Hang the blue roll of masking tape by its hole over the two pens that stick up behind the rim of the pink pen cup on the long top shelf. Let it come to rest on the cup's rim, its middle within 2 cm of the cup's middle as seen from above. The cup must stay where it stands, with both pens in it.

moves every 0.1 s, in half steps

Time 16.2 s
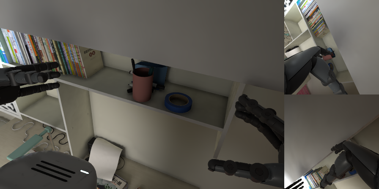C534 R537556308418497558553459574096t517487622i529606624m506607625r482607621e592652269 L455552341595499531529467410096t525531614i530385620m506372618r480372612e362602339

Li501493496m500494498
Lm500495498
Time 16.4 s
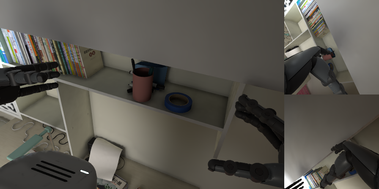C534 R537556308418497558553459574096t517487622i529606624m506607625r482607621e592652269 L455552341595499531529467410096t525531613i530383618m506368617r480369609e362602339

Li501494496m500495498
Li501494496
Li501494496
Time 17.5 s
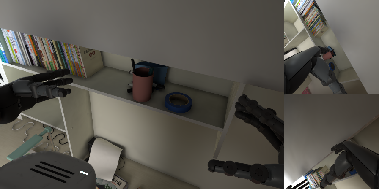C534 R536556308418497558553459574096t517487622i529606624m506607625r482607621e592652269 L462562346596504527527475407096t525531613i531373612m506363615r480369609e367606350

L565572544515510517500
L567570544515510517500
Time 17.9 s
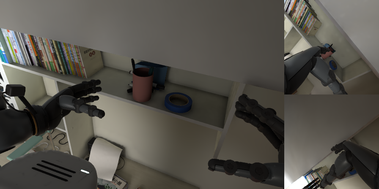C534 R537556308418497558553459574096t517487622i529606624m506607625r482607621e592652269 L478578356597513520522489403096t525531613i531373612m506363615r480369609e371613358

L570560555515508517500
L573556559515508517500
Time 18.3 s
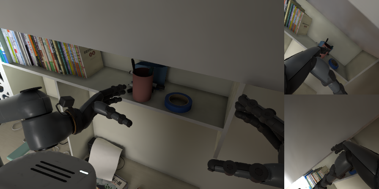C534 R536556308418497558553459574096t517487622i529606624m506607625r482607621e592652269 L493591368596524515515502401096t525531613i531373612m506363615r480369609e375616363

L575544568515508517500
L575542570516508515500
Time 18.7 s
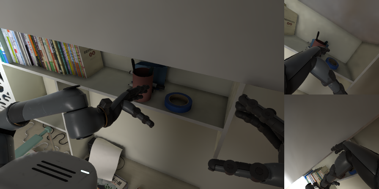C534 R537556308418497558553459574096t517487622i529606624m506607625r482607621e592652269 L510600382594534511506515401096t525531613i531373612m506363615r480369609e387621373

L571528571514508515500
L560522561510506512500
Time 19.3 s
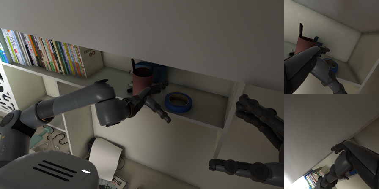C534 R537556308418497558553459574096t517487622i529606624m506607625r482607621e592652269 L524607396590542509499524403096t525531613i531373612m506363615r480369609e398624378

hold
L498498500500500500500
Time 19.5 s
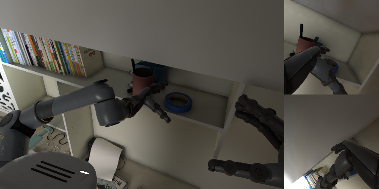C534 R536556308418497557553459574096t517487622i529606624m506607625r482607621e592652269 L524607396590542510499524403096t525531613i531373612m506363615r480369609e398624378

hold
L503500505
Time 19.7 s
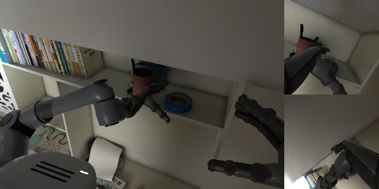C534 R536556308418497557553459574096t517487622i529606624m506607625r482607621e592652269 L524607396590542510499524403096t525531613i531373612m506363615r480369609e398624378

L513506517
L523512530
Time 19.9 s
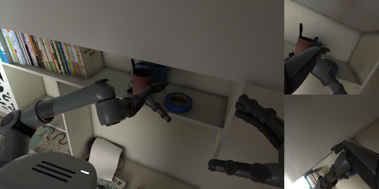C534 R537556308418497557553459574096t517487622i529606624m506607625r482607621e592652269 L525607397590542510499524403096t525531613i531373612m506363615r480369609e399625378

L535518545
L543520554
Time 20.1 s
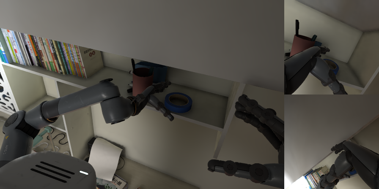C534 R536556308418497558553459574096t517487622i529606624m506607625r482607621e592652269 L528609402590542510499524403096t525531613i531373612m506363615r480369609e402626380

L547524557
L543526554
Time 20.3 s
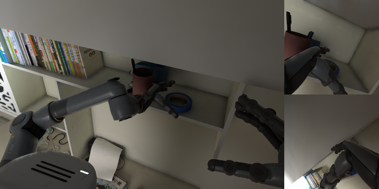C534 R537556308418497558553459574096t517487622i529606624m506607625r482607621e592652269 L533611408590542509499524403096t525531613i531373612m506363615r480369609e406627381

L535526545
L526524535
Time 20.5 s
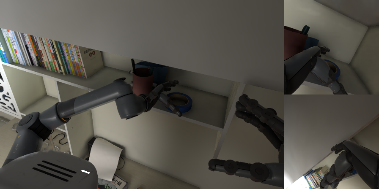C534 R537556308418497558553459574096t517487622i529606624m506607625r482607621e592652269 L538614413590542509499524403096t525531613i531373612m506363615r480369609e410629382

L518522525
L511520520
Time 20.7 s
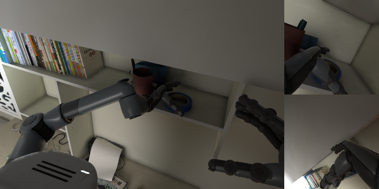C534 R537556308418497558553459574096t517487622i529606624m506607625r482607621e592652269 L540617416590542509499524403096t525531613i531373612m506363615r480369609e412630382

hold
L502502502
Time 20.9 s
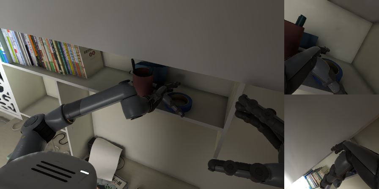C534 R537556308418497558553459574096t517487622i529606624m506607625r482607621e592652269 L541619418590542509499524403096t525531613i531373612m506363615r480369609e412631382

hold
hold
hold
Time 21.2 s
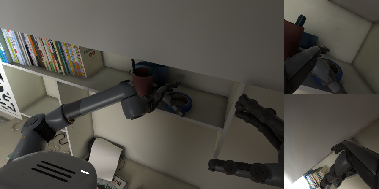C534 R537556308418497557553459574096t517487622i529606624m506607625r482607621e592652269 L541618418590542510499524403096t525531613i531373612m506363615r480369609e413631382

Lt503500500r500501501
Lt492495503r501508505
Lt491487507
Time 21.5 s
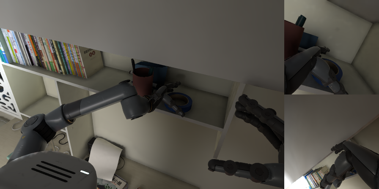C534 R537556308418497557553459574096t517487622i529606624m506607625r482607621e592652269 L541618418590542510499524403096t526530614i531373612m506363615r480371611e413631382

Lt491486507r501508505
Lt493483506r501509505
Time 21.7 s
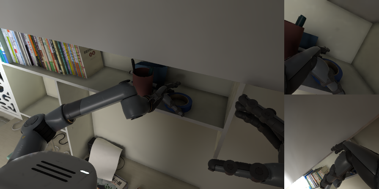C534 R537556308418497557553459574096t517487622i529606624m506607625r482607621e592652269 L541618418590542510499524403096t518521619i531373612m506363615r480377614e413631382

Lt495477507r501509504
Lt494477505r501509504
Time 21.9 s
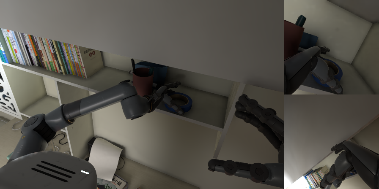C534 R537556308418497557553459574096t517487622i529606624m506607625r482607621e592652269 L541618418590542510499524403096t514510622i531373612m506363615r481382617e413631382

Lt497477504r501509504
Lt495476503
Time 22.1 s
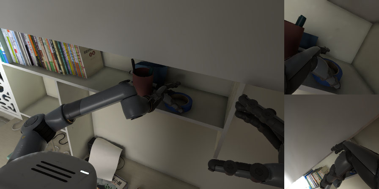C534 R537556308418497557553459574096t517487622i529606624m506607625r482607621e592652269 L541618418590542510499524403096t513502624i531373612m506363615r481382617e413631382

Lt495476502r501510504
Lt494479501
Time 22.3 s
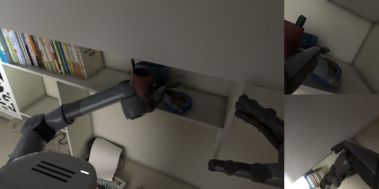C534 R537556308418497557553459574096t517487622i529606624m506607625r482607621e592652269 L541618418590542509499524403096t512497625i531373612m506363615r481379615e413631382

Lr501514506
Lt495483501r502516507
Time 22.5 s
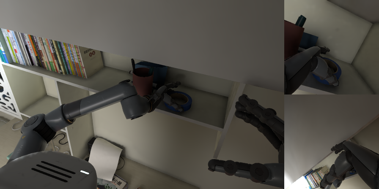C534 R537556308418497558553459574096t517487622i529606624m506607625r482607621e592652269 L541618418590542509499524403096t510495625i531373612m506363615r480377614e413631382

L500498500t496484501
L501478494
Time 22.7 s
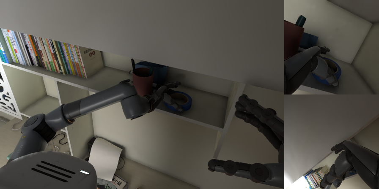C534 R537556308418497558553459574096t517487622i529606624m506607625r482607621e592652269 L541618418590542509499524403096t510496625i531373612m506363615r480378614e413631382

L504454487
L510436463
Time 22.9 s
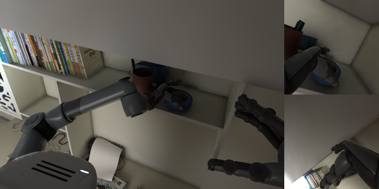C534 R536556309418497558553459574096t517487622i529606624m506607625r482607621e592652269 L541614416590542509499524403096t509496625i531373612m506363615r480378614e414629382

L516436442
L516446442
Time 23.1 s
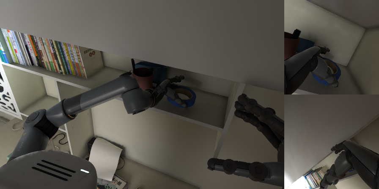C534 R537556309418497558553459574096t517487622i529606624m506607625r482607621e592652269 L543607411590542510499524403096t508497625i531373612m506363615r480378614e416625382

L511462457
L505480481
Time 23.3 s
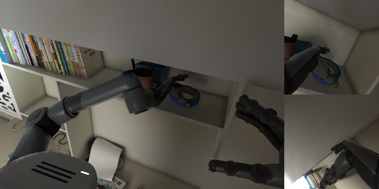C534 R537556308418497558553459574096t517487622i529606624m506607625r482607621e592652269 L544602406590542510499524403096t508497625i531373612m506363615r480378614e419622382

L501494496
hold
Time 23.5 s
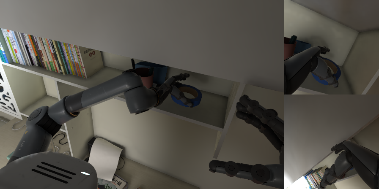C534 R537556308418497558553459574096t517487622i529606624m506607625r482607621e592652269 L545601405590542510499524403096t508497625i531373612m506363615r480378614e419622382

hold
hold
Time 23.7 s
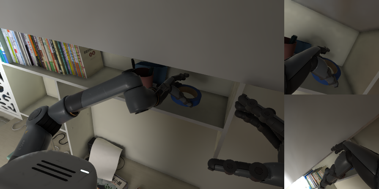C534 R537556309418497558553459574096t517487622i529606624m506607625r482607621e592652269 L544602405590542510499524403096t508497625i531373612m506363615r480378614e419622382

hold
hold
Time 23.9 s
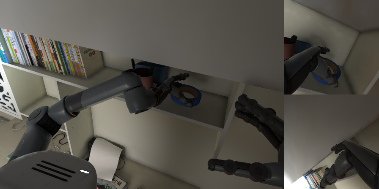C534 R537556308418497557553459574096t517487622i529606624m506607625r482607621e592652269 L544602405590542510499524403096t508497625i531373612m506363615r480378614e419622382

L498498498
hold
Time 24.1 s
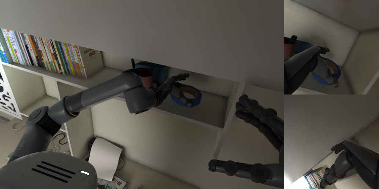C534 R537556308418497558553459574096t517487622i529606624m506607625r482607621e592652269 L544602405590542510499524403096t508497625i531373612m506363615r480378614e419622382

hold
hold
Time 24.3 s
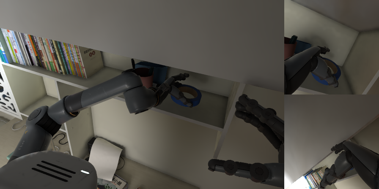C534 R537556308418497558553459574096t517487622i529606624m506607625r482607621e592652269 L544601405590542510499524403096t508497625i531373612m506363615r480378614e419622382

L500500498
L495490503502500498500
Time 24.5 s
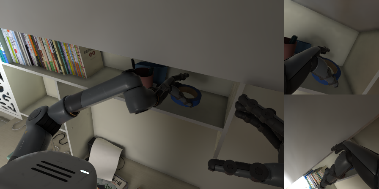C534 R537556308418497558553459574096t517487622i529606624m506607625r482607621e592652269 L544601405590542510499524403096t508497625i531373612m506363615r480378614e419622382

L483474513505500495500
L467452529508500491500
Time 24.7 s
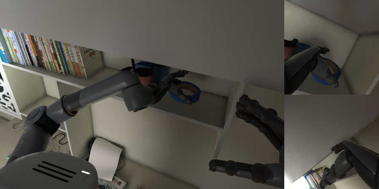C534 R537556308418497558553459574096t517487622i529606624m506607625r482607621e592652269 L542598407591540510500526404096t508497625i531373612m506363615r480378615e418622382

L453436538512502488500
L446430543512502488500
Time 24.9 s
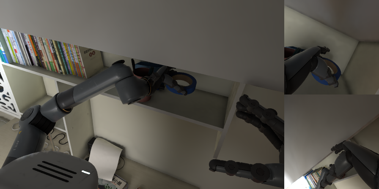C534 R537556308418497558553459574096t517487622i529606624m506607625r482607621e592652269 L537590412593535512500531405096t508497625i531373612m506363615r480378615e414621382

L442438541510500488500
L448456532508500491500
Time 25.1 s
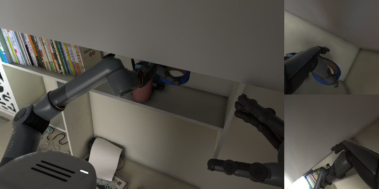C534 R536556308418497557553459574096t517487622i529606624m506607625r482607621e592652269 L531584416594531513502534406096t508497625i531373612m506363615r480378615e409620381

L458480519
L470494511
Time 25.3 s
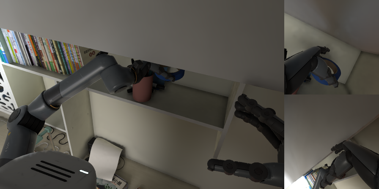C534 R536556308418497557553459574096t517487622i529606624m506607625r482607621e592652269 L527582418594530513502535406096t508497625i531373612m506363615r480378615e405620380

L479498506
L483498503
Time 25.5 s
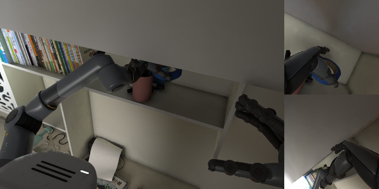C534 R537556308418497557553459574096t517487622i529606624m506607625r482607621e592652269 L525582418595530513502535406096t508497625i531373612m506363615r480378615e403620379

L483498505
L483494505502500498500
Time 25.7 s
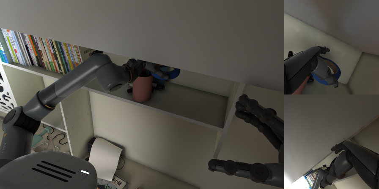C534 R537556308418497558553459574096t517487622i529606624m506607625r482607621e592652269 L523582419595530513502535406096t508497625i531373612m506363615r480378615e402620379

L485488504505500497500
L480478499511500496500
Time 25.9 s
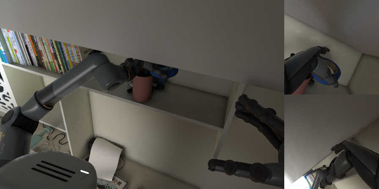C534 R537556308418497558553459574096t517487622i529606624m506607625r482607621e592652269 L521580419595528513502537407096t508497625i531373612m506363615r480378615e400621379

L469462491517500493500
L451458489520500491500
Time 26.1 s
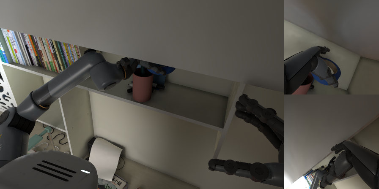C534 R537556308418497558553459574096t517487622i529606624m506607625r482607621e592652269 L517576418596524515503544410096t508497625i531373612m506363615r480378615e398620378

L432464494517500493500
L420476502513500494500
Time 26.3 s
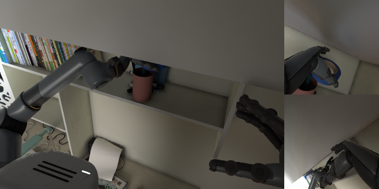C534 R537556308418497557553459574096t517487622i529606624m506607625r482607621e592652269 L510572418596521517505549413096t508497625i531373612m506363615r480378615e392620375

L419490512
L426500520498500500500
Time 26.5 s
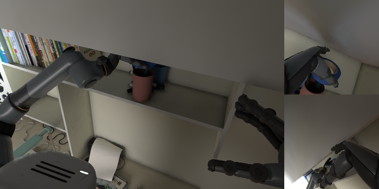C534 R536556308418497557553459574096t517487622i529606624m506607625r482607621e592652269 L501572420596520517505550413096t508497625i531373612m506363615r480378615e384620371

L437506522494500499500
L464514520487502496500
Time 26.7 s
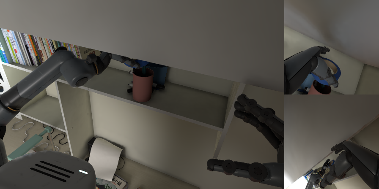C534 R536556308418497557553459574096t517487622i529606624m506607625r482607621e592652269 L494573422597520517506547412096t508497625i531373612m506363615r480378615e379620367

L499522516477504492500
L520526514475504494500
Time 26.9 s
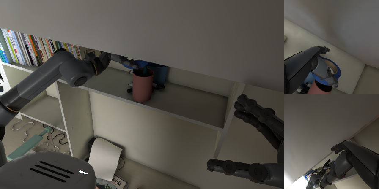C534 R536556308418497557553459574096t517487622i529606624m506607625r482607621e592652269 L495575424597518513505538408096t508497625i531373612m506363615r480378615e378621367

L523522510481502495500
L513512506489500496500
